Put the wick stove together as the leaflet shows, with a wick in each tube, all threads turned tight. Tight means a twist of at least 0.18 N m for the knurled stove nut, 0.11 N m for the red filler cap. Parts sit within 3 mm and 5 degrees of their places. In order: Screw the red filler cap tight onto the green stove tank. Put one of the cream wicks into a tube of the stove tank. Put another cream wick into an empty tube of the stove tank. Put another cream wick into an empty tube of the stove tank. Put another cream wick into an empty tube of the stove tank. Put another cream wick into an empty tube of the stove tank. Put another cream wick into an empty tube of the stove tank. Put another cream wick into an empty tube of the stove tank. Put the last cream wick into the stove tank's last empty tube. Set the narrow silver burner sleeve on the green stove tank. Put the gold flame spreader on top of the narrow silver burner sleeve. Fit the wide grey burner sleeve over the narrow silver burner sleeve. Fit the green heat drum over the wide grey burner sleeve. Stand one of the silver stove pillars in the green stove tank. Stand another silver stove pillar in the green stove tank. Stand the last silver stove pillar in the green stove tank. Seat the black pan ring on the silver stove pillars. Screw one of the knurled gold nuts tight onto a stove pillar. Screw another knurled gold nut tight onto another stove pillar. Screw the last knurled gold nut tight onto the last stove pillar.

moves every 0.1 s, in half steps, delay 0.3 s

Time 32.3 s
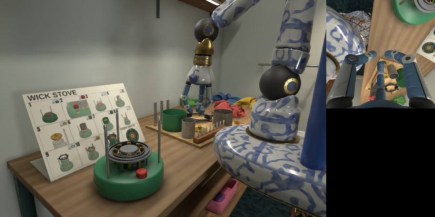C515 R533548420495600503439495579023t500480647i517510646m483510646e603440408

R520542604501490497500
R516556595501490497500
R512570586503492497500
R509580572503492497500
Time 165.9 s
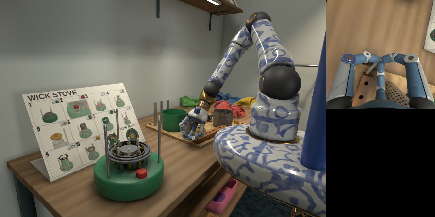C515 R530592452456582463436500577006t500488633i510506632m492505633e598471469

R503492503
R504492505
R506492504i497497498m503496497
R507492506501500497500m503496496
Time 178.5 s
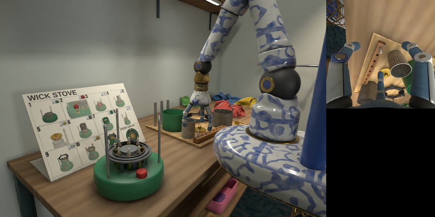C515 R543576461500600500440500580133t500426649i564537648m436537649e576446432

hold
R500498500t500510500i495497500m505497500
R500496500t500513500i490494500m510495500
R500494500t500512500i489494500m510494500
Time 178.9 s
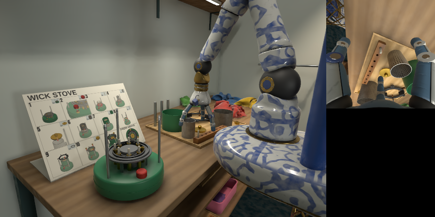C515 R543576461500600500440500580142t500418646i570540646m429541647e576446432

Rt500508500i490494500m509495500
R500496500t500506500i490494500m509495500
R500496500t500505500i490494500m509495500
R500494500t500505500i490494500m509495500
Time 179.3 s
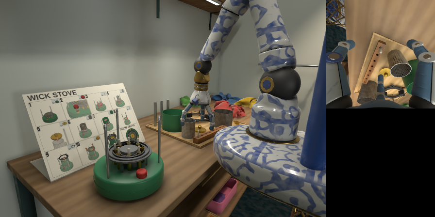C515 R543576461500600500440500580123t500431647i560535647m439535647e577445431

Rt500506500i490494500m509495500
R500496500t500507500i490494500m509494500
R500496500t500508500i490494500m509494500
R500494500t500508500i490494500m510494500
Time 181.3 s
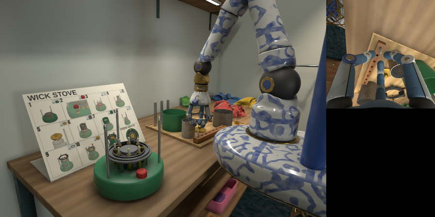C515 R543577461500600500440500580020t500479646i515509646m485508646e576446433

R498504501
hold
R500502500
R502504499
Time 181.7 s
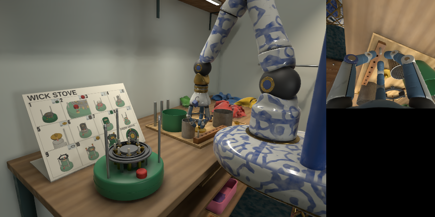C515 R543578461500600500440500580023t500480646i516509647m484509647e575446434

R502504499
R500504500
hold
R500504500
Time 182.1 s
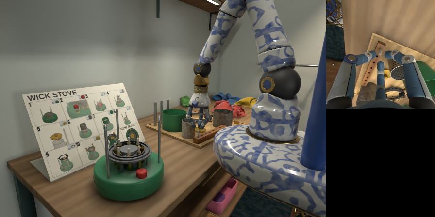C515 R543579461500600500440500580023t500480646i516510647m483510647e575447434

hold
R500502500
hold
hold
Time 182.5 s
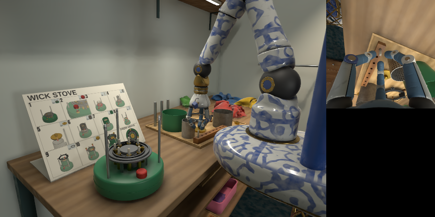C515 R543580461500600500440500580023t500480646i516510647m483510647e574447435

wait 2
R501512502t500505500i496497500m505497500
R501524502
R501526502t500505500i495497500m505497500
R503520501t500505500i495497500m505497500
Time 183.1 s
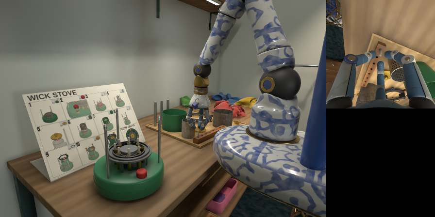C515 R543580461500600500440500580023t500480646i516510647m483510647e573448436

R503510501t500505500i495497500m505497500
Rt500505500i495497500m505497500
Rt500505500i495497499m506497499
Rt500501499i497499498m503498498
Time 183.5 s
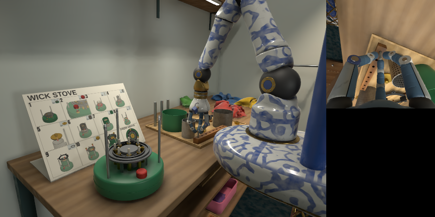C515 R543585462500600500440500580010t500487647i511506647m489506647e571450439

Rt500504497i493496495m507496495
R500498500t500505497i492496495m508495495
R500488500
R500474500m507496496
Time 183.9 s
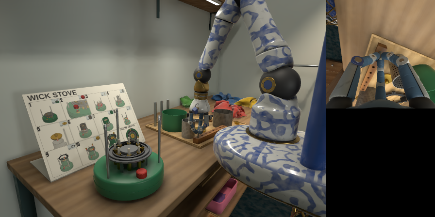C515 R543585462500600500440500580005t500489647i509505647m492505648e571450439

R500464500
R497458499
R485456489
R468454475
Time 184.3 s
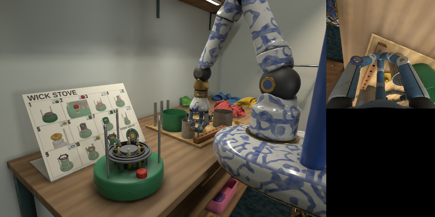C515 R543582462500600500440500580003t500489646i508504646m492504647e574447435

R446454460
R431456449
R423458441498500501500
R423462437i494495497
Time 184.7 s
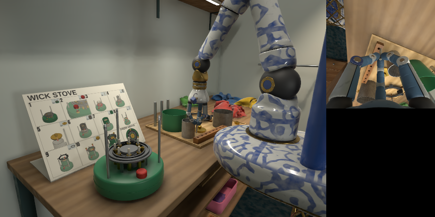C515 R538572458500600501440500580003t500489647i508505646m492504647e576444426

R424464434
R425464430
R430466427
R433468424
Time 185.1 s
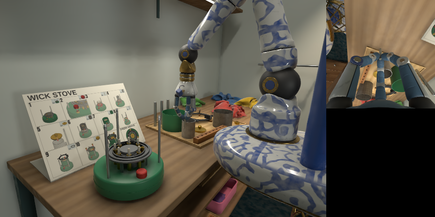C515 R521563446500600501440500580003t500489647i508505646m493504646e573443420

R436470421t500506497i495494496m506497497
R441472416
R446474414e475508498
R447478410
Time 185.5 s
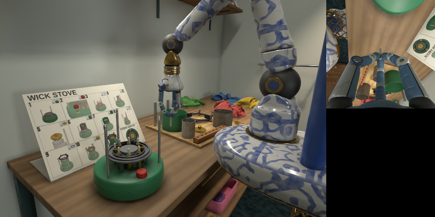C515 R506555430500600501440500580003t500489647i508505647m493504646e569443417

R448486409
R453498409498498501500
R462518421
R472534440498500501500
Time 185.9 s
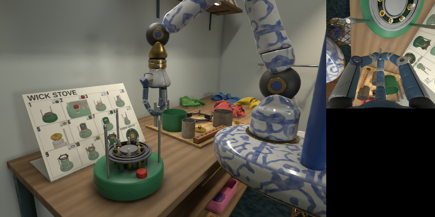C515 R494550411500600501440499580003t500489647i508505646m493504646e561446416

R485540465
R494534485m504496498
R498520496
hold
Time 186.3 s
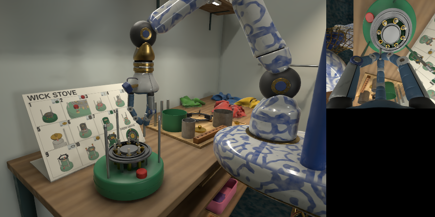C515 R486555395501600501440500580003t500489647i508505646m493504646e551450415

R501500502498500501500
hold
hold
R500498500
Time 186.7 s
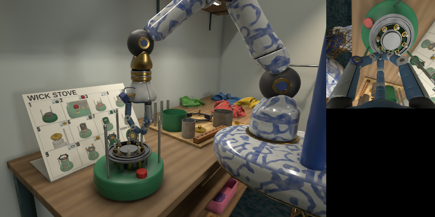C515 R485559394500600500440500580003t500489647i508505646m493504647e550451415

Ri496494497m505497497
hold
R501500502
R502504504
R502508504
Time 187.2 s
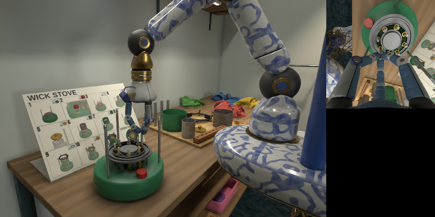C515 R485559394500600500440500580003t500489647i508504646m493504647e550451415

R501512502
R500516500
R500518500
R500520500
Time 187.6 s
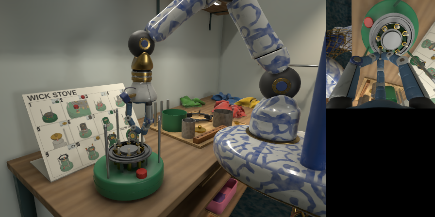C515 R486560395500600500440500580003t500489647i509504647m493504647e549451415

R499524498t500507496m503497498
R499526498
R500524500
R500520500
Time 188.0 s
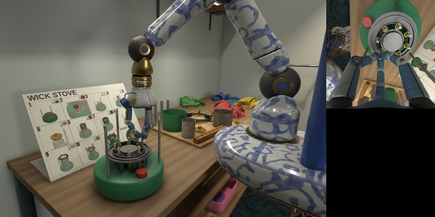C515 R486564395500600500440500580003t500489647i509504647m493504647e547453416

R500512500
hold
hold
hold
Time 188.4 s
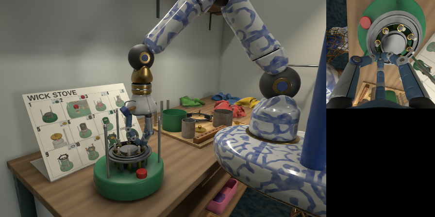C515 R485569395500600500440500580003t500489646i509504647m493504647e544455416

R500498500t500503499i497497499m502498499
Rt500501500i499500500m501500500
R500496500t500499500i501500500m499501500
R500492500t500499500i502501500m498501500
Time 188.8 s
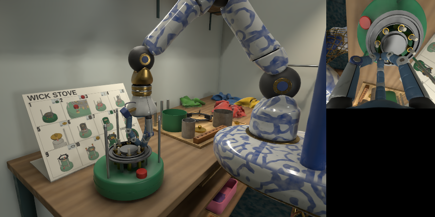C515 R485569395500600500440500580003t500489646i509504647m493504647e545455416

R500482500t500498499i502501499
R500474504t500497499i503501499m497501499
R498470520t500492500i507504500m491505500
R494472542t500487500i512507500m487508500
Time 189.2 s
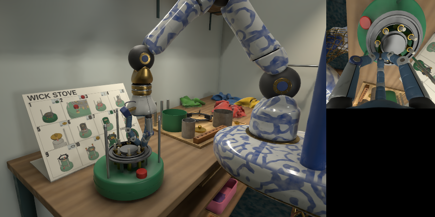C515 R485568395500600500440500580007t500487647i510505647m492505647e546454415

R492480569t500483500i515509500m483510500
R491488591t500482500i516510500m483510500
R490496604t500482500i517510500m483510500
R492500610503498501500t500482500i517510500m483510500
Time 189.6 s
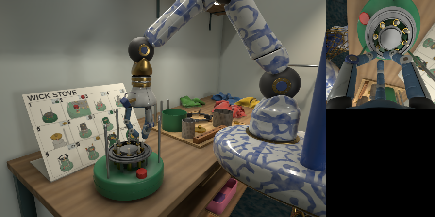C515 R485562401500600500440500580027t500477646i518510646m483510646e549452418

R500502608t500485500i514509500m486508500e508508544
R508504607t500492500
R517506606i505503500
R527508604
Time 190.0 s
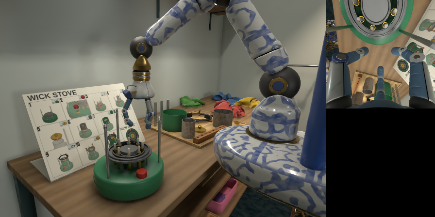C515 R483561424500600500439500579072t500455647i537521647m463521647e551453427

R541508598
R554510592
R564510584502498499500
R574512577
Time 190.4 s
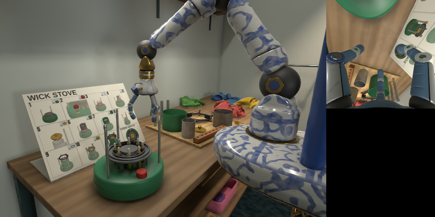C515 R488563447500600500439500579085t500449647i544525647m457525647e555454436

R583512569
R588512560
R590512553
R593516550e549492512
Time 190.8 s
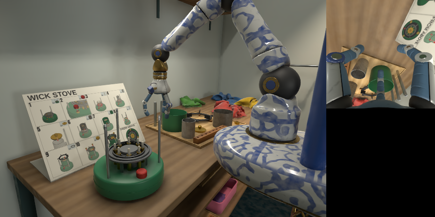C515 R503565464500600500438500579085t500449647i544525647m456525647e564452440

R589518545502500499500
R579520538
R557520526
R535518516
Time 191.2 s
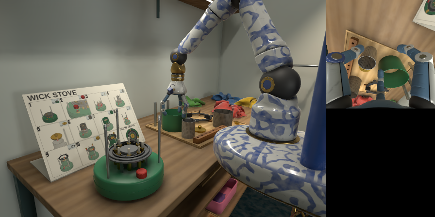C515 R523569475499600500438500579085t500449647i544525647m456525647e574451442

R516510506
R504504500500498500500
R500500500
hold
